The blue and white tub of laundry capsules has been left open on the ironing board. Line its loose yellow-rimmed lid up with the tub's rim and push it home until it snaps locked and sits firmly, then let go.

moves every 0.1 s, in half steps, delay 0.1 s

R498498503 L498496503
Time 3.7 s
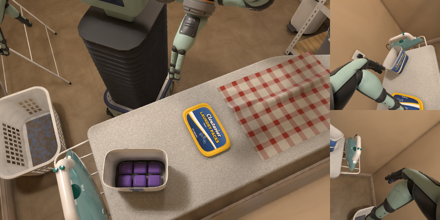C564 R403608355500600500463500407081t513490603i518589604m503590605e351564422 L507611337500600500537500593081t513510603i518411604m503410605e564610395

Lt500501500i500498500
Lt500507497i500492496m500495498
Lt500513493i500486493m500489494
Lt499517489i500482487m500482488
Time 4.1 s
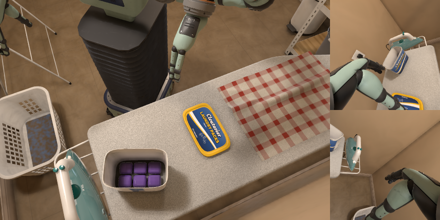C564 R403608355500600500463500407081t513490603i518589604m503590605e351564422 L507611337500600500537500593081t513512603i518410604m503410605e564610395

Lt499514489i500485489m500487490
Lt499509492i500491492m500491493
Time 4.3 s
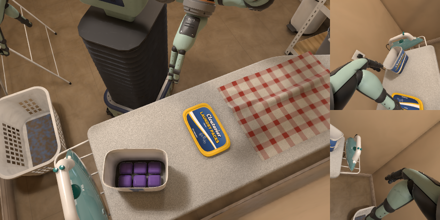C564 R403608355500600500463500407081t513490603i518589604m503590605e351564422 L507611337500600500537500593081t513522598i518400599m503401600e564610395

Li500495495m500494495
Lt501502498
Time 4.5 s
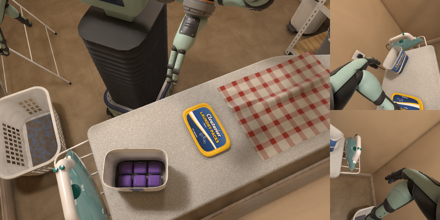C564 R403608355500600500463500407081t513490603i518589604m503590605e351564422 L507611337500600500537500593081t512529591i518392592m503393594e564610395

Li500501500m500499499
L504504500500504500500t501499501i500502502m500501501
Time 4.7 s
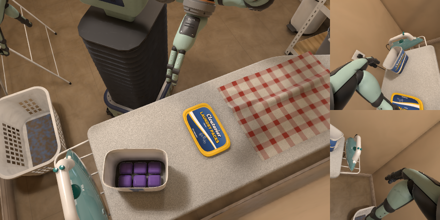C564 R403608355500600500463500407081t513490603i518589604m503590605e351564422 L507611337500600500537500593081t512530590i518391590m503390592e564610395

L512518496500510500500t500493505i500507504m500505502
R501496503 L522538487500520500500t500497502i500501501m500501501
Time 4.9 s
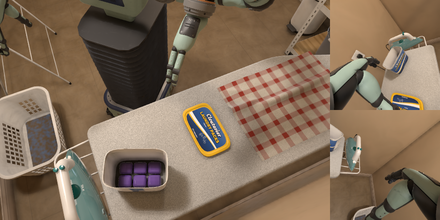C564 R403608355500600500463500407081t513490603i518589604m503590605e351564422 L507612337500600500538500592081t513531590i518391591m503390592e564610395

L532556477500530500500t500491506i500506503m500504502
L540566472498536499500t500502499i500498499m500499500
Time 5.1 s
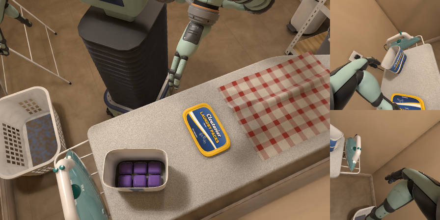C564 R403608355500600500463500407081t513490603i518589604m503590605e351564422 L511618335500600500548500588081t513527593i518394593m503393593e565618396

L540570472498536499500t500498502i500502502m500501501
L539570474500536500500t500505497i500497499m500499500
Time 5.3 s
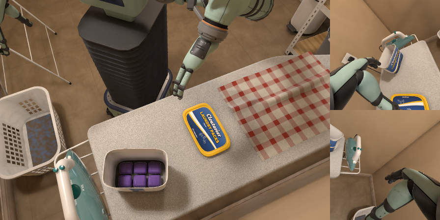C564 R404608355500600500463500407081t513490603i518589604m503590605e351564422 L515626331500600500560500580081t513525594i518395593m503393593e566626397

L539568474501538498500t500503498i500498499m500499500
L539568474499538497500e486554485
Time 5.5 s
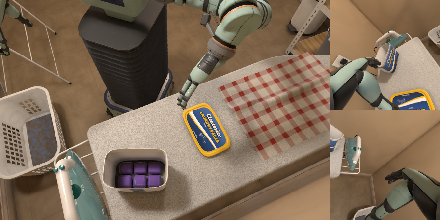C564 R404608355500600500463500407081t513490603i518589604m503590605e351564422 L519632329500600500568500574081t513525594i518395594m503393594e565629397

L538570476498536499500
L535572477498536499500
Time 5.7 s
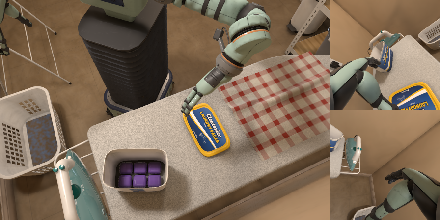C564 R403608355500600500463500407081t513490603i518589604m503590605e351564422 L524642325500600500580500560081t513528592i518393592m503392593e563638395

L532574477499536497500
L523562486499526497500
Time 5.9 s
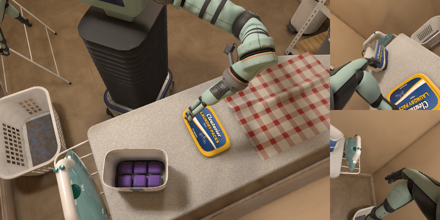C564 R403608355500600500463500407081t513490603i518589604m503590605e351564422 L527649322500600500586500551081t513528592i518393592m503392593e562640394

L510542494498512499500
L504522500498504499500
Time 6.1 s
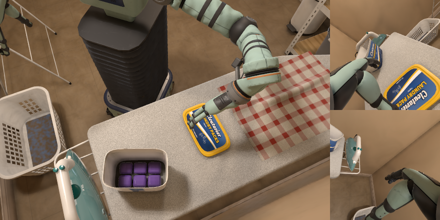C564 R404608355500600500463500407081t513490603i518589604m503590605e351564422 L530658320500600500591500540081t513528592i518393592m503392593e560645392

hold
L498498503
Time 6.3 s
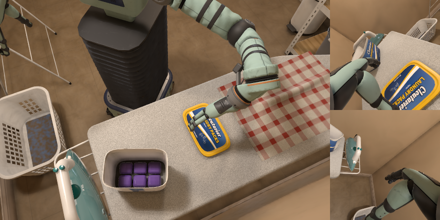C564 R403608355500600500463500407081t513490603i518589604m503590605e351564422 L531660320500600500592500539081t513528592i518393592m503392593e560645392

hold
hold
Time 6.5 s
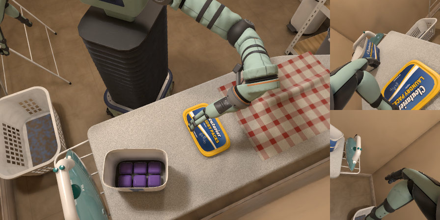C564 R403608355500600500463500407081t513490603i518589604m503590605e351564422 L531660320501600500592499540081t513528592i518393592m503392593e560645392

hold
R498498503 L500494504
L499492506
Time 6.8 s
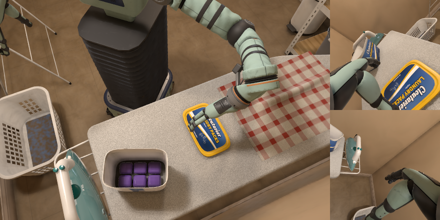C564 R403608355500600500463500407081t513490603i518589604m503590605e351564422 L531660320501600500592499540081t513528592i518393592m503392593e560645392

hold
hold
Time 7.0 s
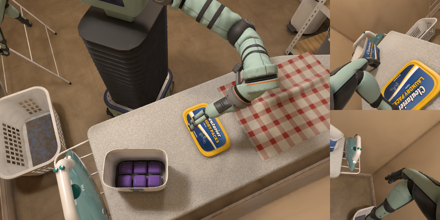C564 R403608355500600500463500407081t513490603i518589604m503590605e351564422 L531659320501600500592499540081t513528592i518393592m503392593e560645392

hold
L499508502
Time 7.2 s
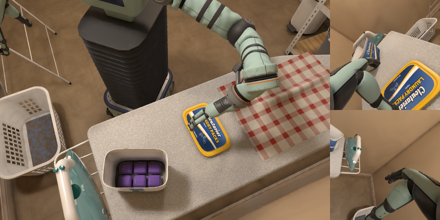C564 R403608355500600500463500407081t513490603i518589604m503590605e351564422 L531659320501600500592499540081t513528592i518393592m503392593e560645392

L498524503
L500540504e487536502
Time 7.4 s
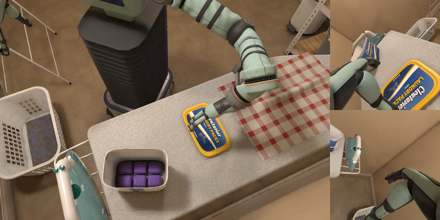C564 R403608355500600500463500407081t513490603i518589604m503590605e351564422 L531661320501600500592499540081t513528592i518393592m503392593e560646393

L498552503500502500500e483544501
L498558503e482542503
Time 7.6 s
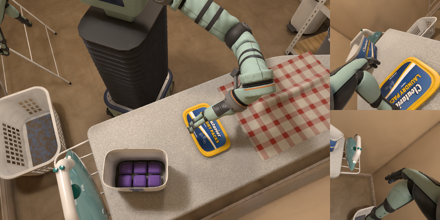C564 R403608355500600500463500407081t513490603i518589604m503590605e351564422 L531667320500600500592500540081t513528592i518393592m503392593e559650393

L498556503e483538506
L498542503e486528503
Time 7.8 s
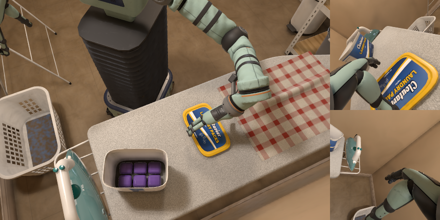C564 R403608355500600500463500407081t513490603i518589604m503590605e351564422 L531674320500600500592500539081t513528592i518393592m503392593e557654394

L498526503t500497502i500503502m500503502e490518501
L499512502t500495504i500505504m500505504e494510499
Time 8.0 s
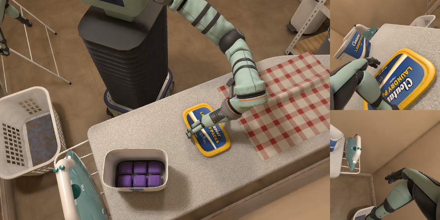C564 R403608355500600500463500407081t513490603i518589604m503590605e351564422 L530679320501600500592499539081t513528592i518393593m503393594e555658395

L499502502i500505504m500505504e495506497
hold
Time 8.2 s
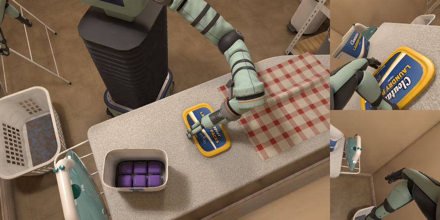C564 R403608355500600500463500407081t513490603i518589604m503590605e351564422 L530680320500600500592499539081t513525595i518397595m503396597e555659395

Lt500499500i500502501m500501500
Lt500490505i500509504m500505501
Lt501480508i499515506m500508502
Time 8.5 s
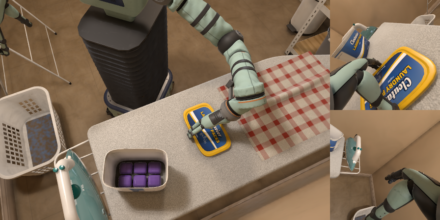C564 R403608355500600500463500407081t513490603i518589604m503590605e351564422 L530680320501600500592499539081t513524595i518398596m503398597e555659395

Lt501481508
Lt500487506i500510504m500505502
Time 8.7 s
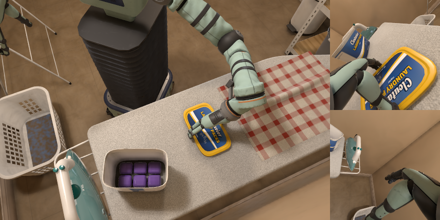C564 R403608355500600500463500407081t513490603i518589604m503590605e351564422 L530679320501600500592499539081t513521597i518400597m503400598e555659395

Lt500491504i500507503m500504501
Lt500494502i500506502m500503501
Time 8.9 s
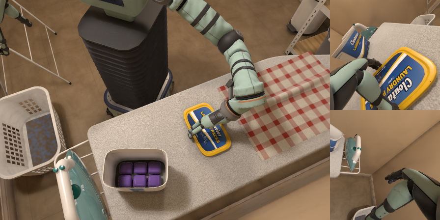C564 R403608355500600500463500407081t513490603i518589604m503590605e351564422 L530679320501600500592499539081t513521598i518400597m503400598e555659395

L501496503t500496501i500505502m500502501
L500490504t500497501i500504502
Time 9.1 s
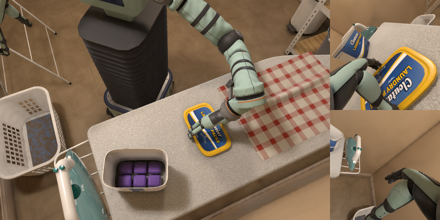C564 R403608355500600500463500407081t513490603i518589604m503590605e351564422 L531679320501600500592499539081t513521597i518400597m503400598e555659395

L498484503t500498501i500503502m500501501
L498472503t499499501
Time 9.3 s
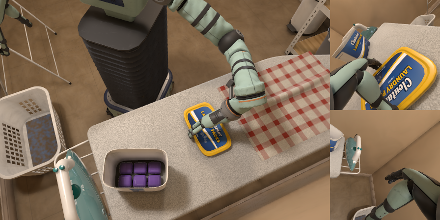C564 R403608355500600500463500407081t513490603i518589604m503590605e351564422 L531679320501600500592499539081t513521597i518400597m503399598e555659395

L499458502500498500500t499500500
L497436501500492500500i500503501
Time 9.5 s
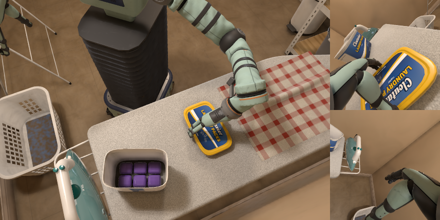C564 R403608355500600500463500407081t513490603i518589604m503590605e351564422 L531674320501600500592499540081t513522597i518400597m503399598e557655395

L494418499500484500500m500501500
L487414495500476500500i500502501e513454487
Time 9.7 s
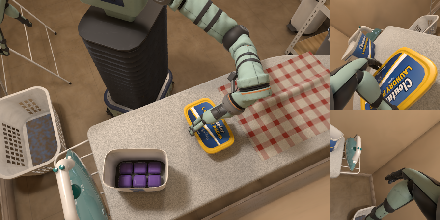C564 R403608355500600500463500407081t513490603i518589604m503590605e351564422 L530668320501600500590499543081t513522597i518400597m503399598e558653394

L478418487500470500500e507458481
L467426478500466500500e503456476
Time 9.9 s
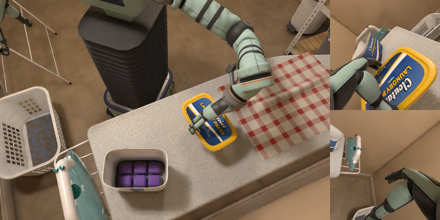C564 R403608355500600500463500407081t513490603i518589604m503590605e351564422 L528657318501600501584499555081t513522597i518399597m503399598e560645392

L457436470499466502500t500498501i500505503m500503502
L447448464499466502500
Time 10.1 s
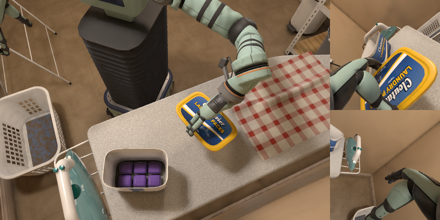C564 R403608355500600500463500407081t513490603i518589604m503590605e351564422 L523650315501600501576499566081t513522596i518399597m503399598e560640389

L441462458499466502500
L438474456497466501500i500503501
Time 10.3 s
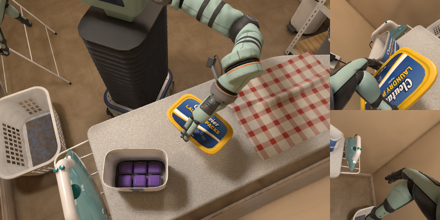C564 R403608355500600500463500407081t513490603i518589604m503590605e351564422 L517646310501600502566498575081t513522596i518400598m503400599e558634385

L434484454497466501500e470478452
L433492453497466501500e464486448
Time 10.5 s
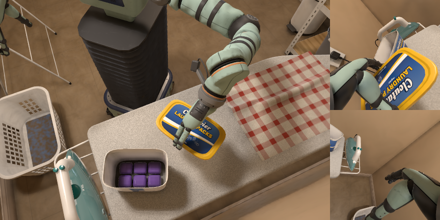C564 R403608355500600500463500407081t513490603i518589604m503590605e351564422 L512644306501600501558498581081t513522597i518400598m503400599e557632383

L432496450497466501500e455494443
L432498450497468501500
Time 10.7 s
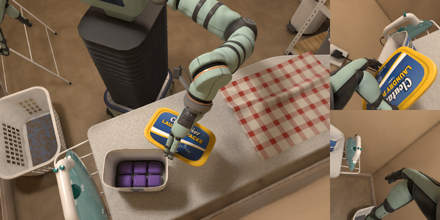C564 R403608355500600500463500407081t513490603i518589604m503590605e351564422 L505644300501600502547498588081t513522597i518400597m503400599e554630377

L431498452497468501500
L430498454497466501500
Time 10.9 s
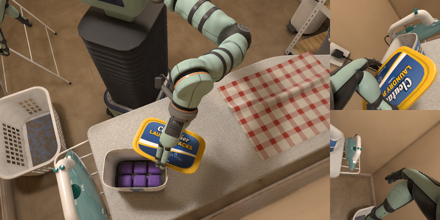C564 R403608355500600500463500407081t513490603i518589604m503590605e351564422 L495644293500600502532498595081t513522597i518400597m503400599e545629367

L433496453497466501500
L431496452498466499500
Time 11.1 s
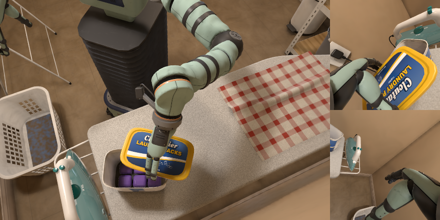C564 R403608355500600500463500407081t513490603i518589604m503590605e351564422 L488644287500600501519499598081t513522597i518400597m503400599e537629361

L433498456498468499500i499504502m500501500
L448498467498476499500
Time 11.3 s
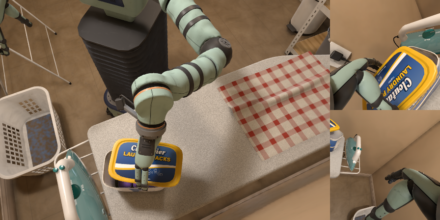C564 R403608355500600500463500407081t513490603i518589604m503590605e351564422 L481644282500600502507498600081t513522597i518400597m503400599e529629356

L466496482498486499500
L484496495
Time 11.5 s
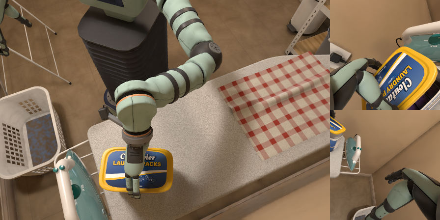C564 R403608355500600500463500407081t513490603i518589604m503590605e351564422 L478644279500600502502498600081t513522597i517400597m503399599e525629354

hold
L498498503497500501500
